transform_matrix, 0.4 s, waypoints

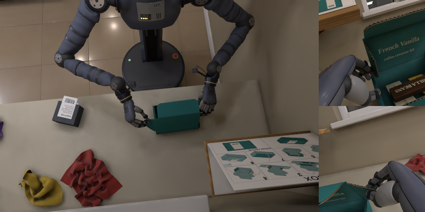R 593 -67 169, 38 73 -58, 93 -33 19, 0, tips 15 39 124, 20 51 125, 5 54 125, -13 55 122, -27 50 110. L 545 196 100, 48 -42 -77, -86 -4 -51, 29, tips 16 -26 124, 21 -70 126, 4 -70 125, -12 -71 121, -27 -73 109. Base. Camera 800 -30 1279, -24 2 -97, 10 100 0
right matrix: 0.054 0.925 0.376 0.593 0.603 -0.330 0.726 -0.067 0.796 0.188 -0.575 0.169; gripper: 0.000; thumb: 0.015 0.039 0.124; index: 0.020 0.051 0.125; middle: 0.005 0.054 0.125; ring: -0.013 0.055 0.122; little: -0.027 0.050 0.110
left matrix: -0.183 -0.856 0.483 0.545 -0.908 -0.041 -0.417 0.196 0.377 -0.515 -0.770 0.100; gripper: 0.029; thumb: 0.016 -0.026 0.124; index: 0.021 -0.070 0.126; middle: 0.004 -0.070 0.125; ring: -0.012 -0.071 0.121; little: -0.027 -0.073 0.109
base: 0.000 0.000 0.000

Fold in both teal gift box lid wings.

right matrix: 0.248 0.812 0.529 0.582 0.520 -0.572 0.634 -0.060 0.817 0.118 -0.564 0.165; thumb: 0.018 0.059 0.115; index: 0.020 0.040 0.120; middle: 0.004 0.047 0.122; ring: -0.012 0.051 0.120; little: -0.027 0.049 0.110
left matrix: -0.177 -0.863 0.473 0.543 -0.909 -0.041 -0.416 0.195 0.378 -0.503 -0.777 0.089; gripper: 0.039; thumb: 0.013 -0.021 0.124; index: 0.021 -0.066 0.124; middle: 0.004 -0.068 0.125; ring: -0.012 -0.071 0.122; little: -0.027 -0.075 0.109
